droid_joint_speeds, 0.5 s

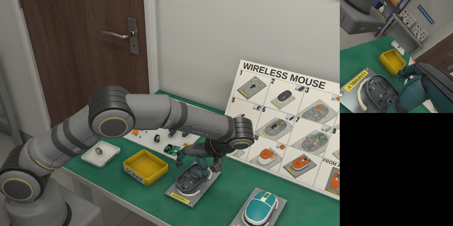R joints 56 46 16 73 19 91 -134, 394 -236 57, -1 10 -100, 4 99 10, 72, tips 13 -3 104, 18 82 105, 4 82 105. Torso joints 471. Base. Camera -257 -627 756, 68 48 -55, 56 -83 -2

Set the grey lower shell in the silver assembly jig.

[0.03, 0.04, 0.01, -0.04, 0.05, 0.05, 0.02, 0.10, 0.000, 0.000, 0.000, 0.000, 0.000, 0.000, 0.000, 0.000, 0.000, 0.000, 0.000, 0.000, 0.000]
